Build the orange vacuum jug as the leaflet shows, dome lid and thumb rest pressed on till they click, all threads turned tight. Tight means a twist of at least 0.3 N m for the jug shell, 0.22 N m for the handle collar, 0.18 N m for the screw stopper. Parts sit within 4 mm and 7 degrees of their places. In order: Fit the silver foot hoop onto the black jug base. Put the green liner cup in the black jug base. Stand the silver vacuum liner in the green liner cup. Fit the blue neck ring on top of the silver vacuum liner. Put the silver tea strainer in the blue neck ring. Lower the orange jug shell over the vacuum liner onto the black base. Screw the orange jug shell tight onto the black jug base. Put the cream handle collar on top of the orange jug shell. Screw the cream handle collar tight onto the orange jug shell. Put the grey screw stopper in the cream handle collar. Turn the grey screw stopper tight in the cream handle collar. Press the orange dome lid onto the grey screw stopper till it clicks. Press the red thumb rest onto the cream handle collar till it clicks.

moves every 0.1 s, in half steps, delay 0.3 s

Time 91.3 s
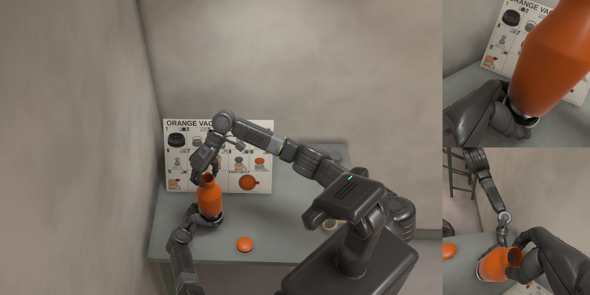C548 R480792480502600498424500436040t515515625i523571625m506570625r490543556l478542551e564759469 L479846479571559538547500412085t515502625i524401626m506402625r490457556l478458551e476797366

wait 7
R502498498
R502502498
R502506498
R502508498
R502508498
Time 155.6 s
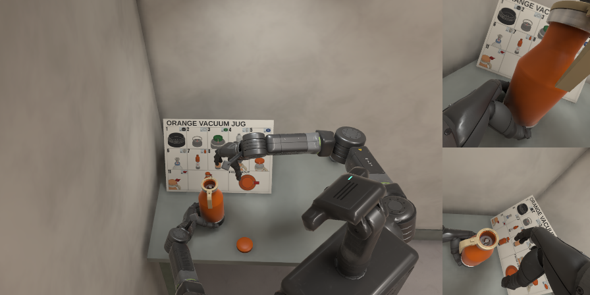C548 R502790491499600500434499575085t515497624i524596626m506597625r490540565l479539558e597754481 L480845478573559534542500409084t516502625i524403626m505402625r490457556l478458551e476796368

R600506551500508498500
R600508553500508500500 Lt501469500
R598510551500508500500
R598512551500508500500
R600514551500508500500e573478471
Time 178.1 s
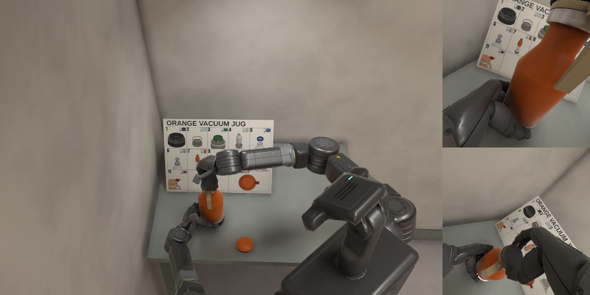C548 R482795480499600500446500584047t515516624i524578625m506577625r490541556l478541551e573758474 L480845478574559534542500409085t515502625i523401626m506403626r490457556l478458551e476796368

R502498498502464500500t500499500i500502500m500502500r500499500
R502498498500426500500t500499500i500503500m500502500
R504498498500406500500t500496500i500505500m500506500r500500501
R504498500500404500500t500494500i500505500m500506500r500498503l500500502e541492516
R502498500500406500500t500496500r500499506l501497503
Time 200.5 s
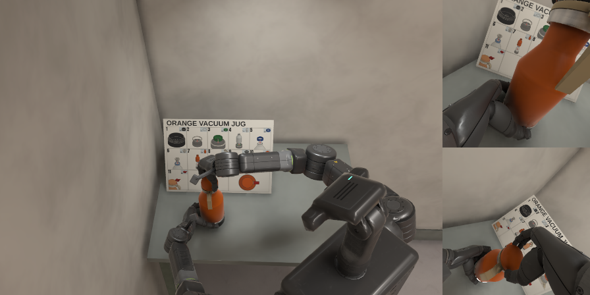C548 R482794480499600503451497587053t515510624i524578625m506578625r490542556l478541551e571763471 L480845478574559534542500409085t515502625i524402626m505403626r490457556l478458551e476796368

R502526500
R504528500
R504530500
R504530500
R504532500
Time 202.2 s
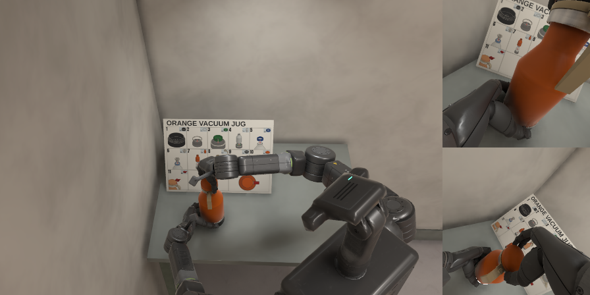C548 R482795480498600504454496589057t514506624i524578625m506579625r490543556l478542551e571764471 L480845478574558534542500409085t515502625i524401626m505402625r490457556l478458551e476796368

R545410532486492499500r500499503l500499503 Lt502469499
R572424541488486499500r500500502e564466535
R584442538492480502500r500500502l500500502
R559470523496486502500r500500502
R522488507r500500502
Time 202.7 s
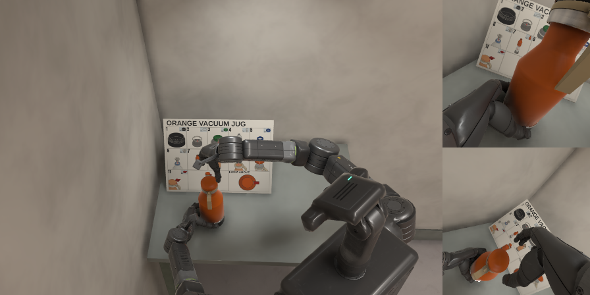C548 R486780484498600498450501587074t515501624i524590625m506590625r490541562l478540556e574757474 L480845478574558534542500409085t515502625i524401626m505402625r490457556l478458551e476796368

Rr500500502l500500502
hold
hold
Rr500499501l501500501
Ri499501500
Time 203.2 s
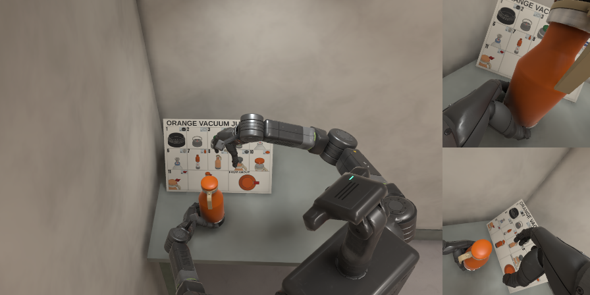C548 R498772489498600494442503581073t515502624i524591626m506590625r490541564l478540558e585755479 L480845478574559534542500409085t515502625i524401626m505402625r490457556l478458551e476796368

Rt500497500i498505500m499488498
Rt500492500i495510500m499469484
Rt501488499i494512499m500456461
Rt500489499i493510498m501467455l500499500
Rt500493499i496505498m501484467
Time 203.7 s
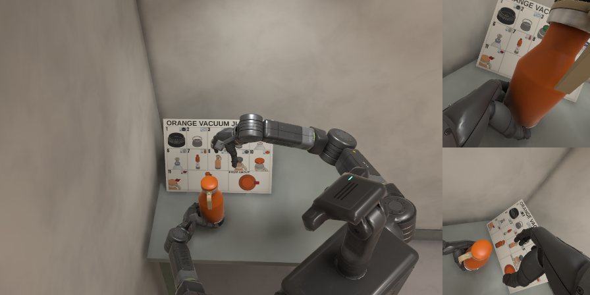C548 R497772489498600494442504581073t515502624i523591626m506590625r490540566l479540559e585755479 L480845478574559534542500409085t515502625i524401626m505402625r490457556l478458551e476796368

hold
Rm500499495
hold
R526494503502492502500t500505501i499495501
R570486511502478504500t500510501i499490501
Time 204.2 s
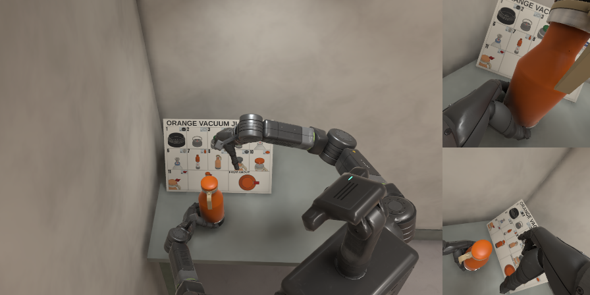C548 R497772489498600494442503581070t515488623i515604624m506544576r490540566l479539559e585755479 L480845478574559534542500409085t515502625i524401626m505402625r490457556l478458551e476796368

R605484517502470504500t500511501i500489500
R618492513500466504500t500504501i500501500
R618500503500464504500t500512502i500494501m500500498r500501498l500501499
R616508497500462504500t500504500i500504499m500501500r500501500l501500500
R613514491500462504500t500501499i500501498m500500501e644492469
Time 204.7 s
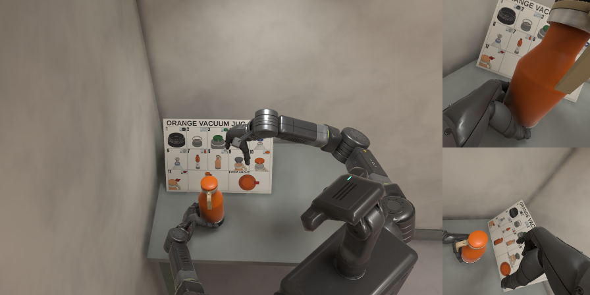C548 R509771491496600495432501573055t515497624i515592627m506543574r490540566l479539559e600756481 L480845478574559534542500409085t515502625i524401626m505402625r490457556l478458551e476796368

R613520485500462502500t500497499i500500498m500500501r500500501l500500501e640476458
R611526481498464502500t500502500i500501500 Lt501469500m501517499
R607532477498464502500t501519499i501487501m500500497r500500498l500500498
R603534473498466500500t500501500i500500499m501500500r500499500l501500500
R599538471498466498500i500504498m500500501
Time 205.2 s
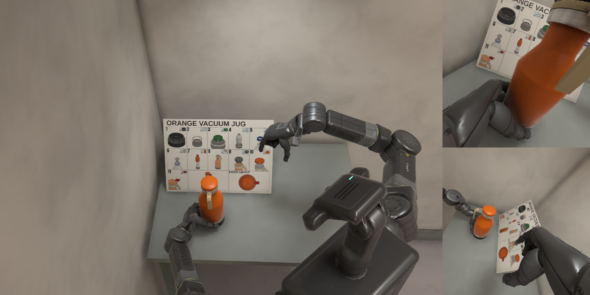C548 R540774491495600494411498546051t515502625i515592626m506544575r490541566l479539560e637755474 L480845478574559534542500409085t515502625i523401626m505402625r490457556l478458551e476796368

R598544466498468498500i500507498r500500501l500500501
R596548464498470498500i500501499
R592554460498472498500
R588560458500474498500
R582564456500476498500
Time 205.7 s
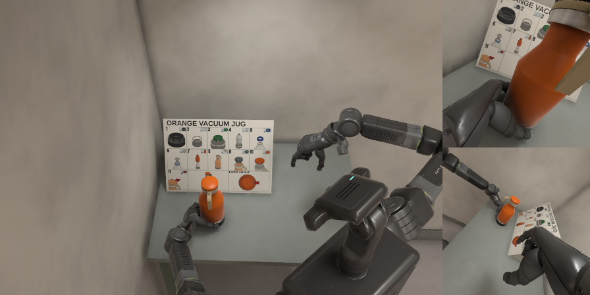C548 R568784484497600492401498517049t515504625i515593626m506544574r490540566l479539560e665737456 L480845478574559534542499409085t514502625i524401626m506402625r490457556l478458551e476796369

R576570451500480498500
R568574449502484498500
R561580447504486498500
R547584446504490500500
R537590444504496500500
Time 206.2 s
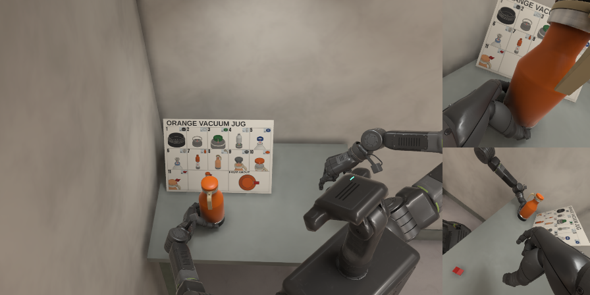C548 R591801473500600491400500495049t515503625i515590625m506544575r490540566l479539560e673720443 L480845478574559534542499409085t514502625i524401626m506402625r490457556l478458551e476796369

R527592441506500502500 Lt503469499m500517499
R515586445508504502500
R506576450508508502500
R498562460506508502500
R495540474506506502500
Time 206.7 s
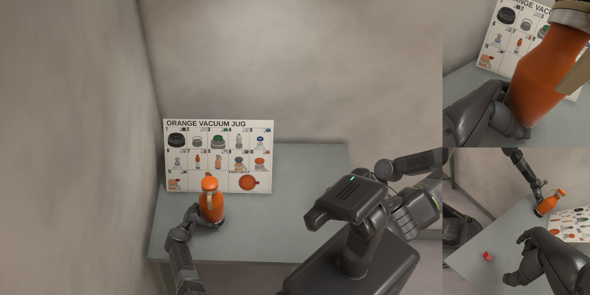C548 R602822460501600494401500489049t515503625i515590625m506544575r490540566l479539560e674721442 L480845478574559534542499409085t514502625i523401626m506403625r490457556l478458551e476796369

R497516488
hold
hold
hold
hold
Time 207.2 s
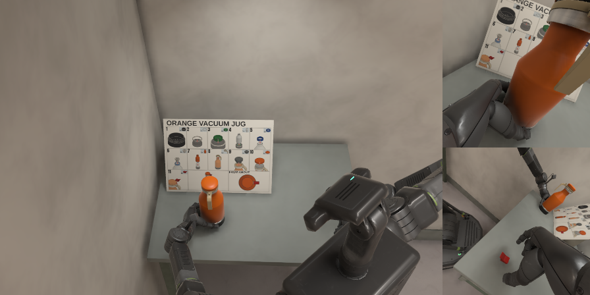C548 R603839450498600500400498494049t515503625i515590625m506544575r490540566l479539560e673729445 L480845478574559534542499409085t514502624i523401626m506402625r490457556l478458551e476796369

hold
R498498500
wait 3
R498518498500504500500t500503499i500494500
R498540498500508500500 Lt504469500
R498544498500506500500t500504500i500494500
R498534498t500505500i500494500
R498518498t500506500i500494500
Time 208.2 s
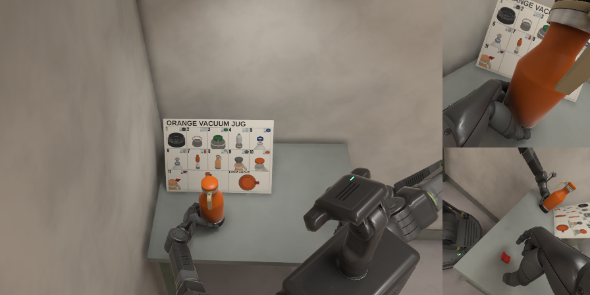C548 R603840451498600500400498496048t515503625i515589625m506544575r490540566l479539560e673730445 L480845478574559534542499409085t514502624i523401626m506402625r490457556l478458551e476796369

Ri500495500
R500498498t500504500i500495500
Rt500504500i500495500
Rt500504500i500495500
Rt500504500i500495500
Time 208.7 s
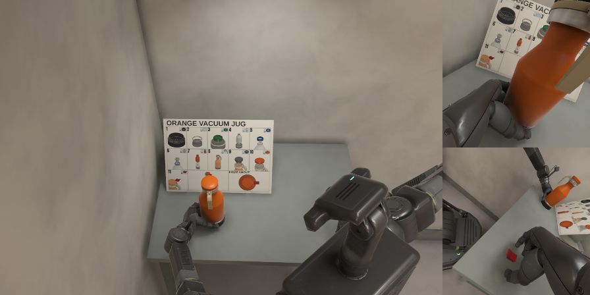C548 R603848450498600500400498498035t515511624i515579625m506544575r490540566l479539560e672737447 L480845478574559534542500409085t516502625i523401626m506403625r490457556l478458551e476796369

Rt500504500i500496500
Rt500504500i500496500
Rt500504500i500496500
Rt500504500i500496500
Rt500504500i500496500
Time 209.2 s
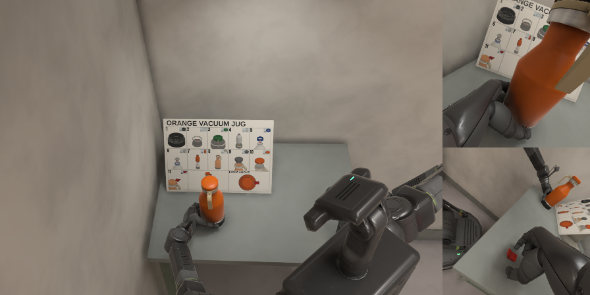C548 R603848450498600500400498498027t515516624i515573625m506544575r490540566l479539560e672737447 L480845478574559534542499409085t516502625i523401626m506403625r490457556l478458551e476796369

Rt500504500i500496500 Lt502468500i500514502
Rt500504500i500496500
Rt500504500i500495500
Rt500504500i500495500
Rt500504500i500495500
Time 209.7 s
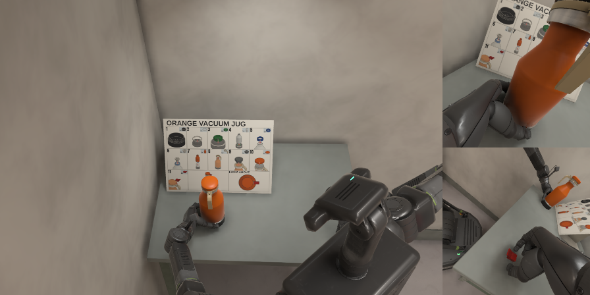C548 R603848450498600500400498498018t515522624i515567625m506544575r490540566l479539560e672737447 L480845478574559534542499409085t515502625i524401626m506403625r490457556l478458551e476796369

Rt500504500i500495500
Rt500504500i501495500
Rt500504500i501495500
Rt500504500i501495500
Rt500504499i500495498m500500499
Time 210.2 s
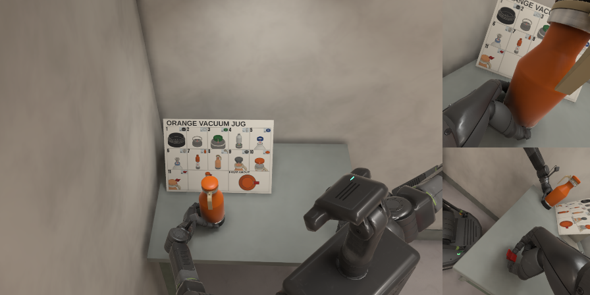C548 R603848450498600500400498498008t515528624i516560626m506544575r490540566l479539560e672737447 L480845478574559534542499409085t515502625i524402626m506403625r490457556l478458551e476796369

Rt501513496i502487495m500500497r500500498l500500498
Rt502521493i503480491r500500497l501500497
Rt502523492i504480491m500500497
R498494500t502523492i504478490m500500497r500500497l501501497
R498466504m500500497r500500497
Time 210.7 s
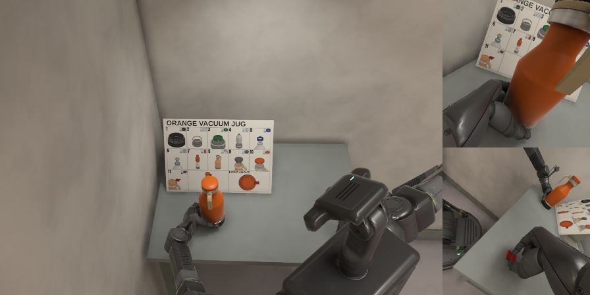C548 R603848450498600500400498498005t515530624i516556625m506544574r490540566l479539559e672737447 L480845478574559534542499409085t515502625i525402626m506403625r490457556l478458551e476796369

R498436510498498502500m500500497l500500498
R495414530492496508500m500500497r500500497l500500498e520456463
R488406551487496511500e522470459 Lt504468499i498512501
R479404563488498509500t505522492m500500497r500501497l500501498e513482473
R471408563490500508500
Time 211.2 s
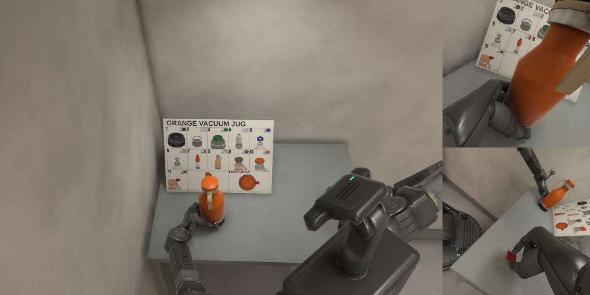C548 R603841452497600499400497498004t514531624i518556625m506544569r490540561l479540555e673732445 L480845478574559534542499409085t515502625i525403626m506403625r490457556l478458551e476796369

R461412566494502506500m500500497l500501498
R453416566496504504500r500501498
R443422565500504500500 Lt501469500
R435428563502504498500t505522492m500501498r499501499l500501499
R425436561504506498500
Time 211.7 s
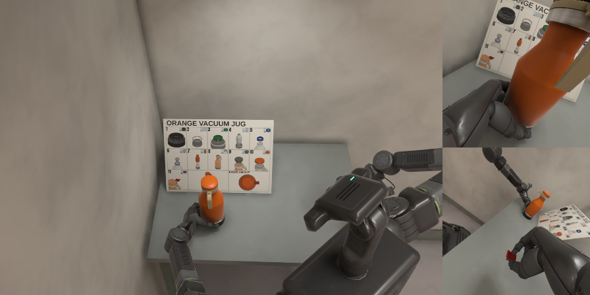C548 R597817467490599490401489497003t514531624i518556625m506544565r490541558l479541552e676727440 L480845478574559534542499409085t516502625i524402625m505402625r490457556l478458551e476796369

R417440556504506498500
R414446550506504498500r500501499
R408450548508502498500
R404456542508502500500
R400458537508502500500
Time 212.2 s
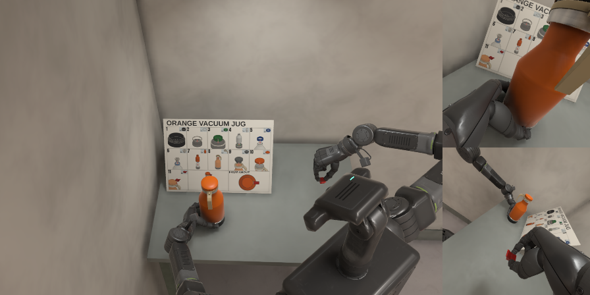C548 R577798486491599492400491501004t516531624i518556625m506545562r490542556l478542551e670733450 L480845478574559534542500409085t515502625i524402625m506403625r490457556l478458551e476796368

R395462529508500500500
R391464523508500500500
R391468515508500500500
R392470507508500500500
R390474497506500500500
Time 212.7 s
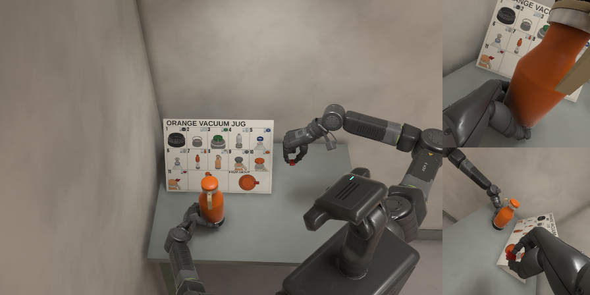C548 R551787497491600499400491501004t516531624i518556625m506545562r490543555l478542551e652746467 L480845478574559534542499409085t515502625i524402625m506403625r490457556l478458551e476796368

R386476489506500500500e396502533
R387478479506500500500
R389480471506502498500
R392488459506502496500
R396494449504504494500t505522492
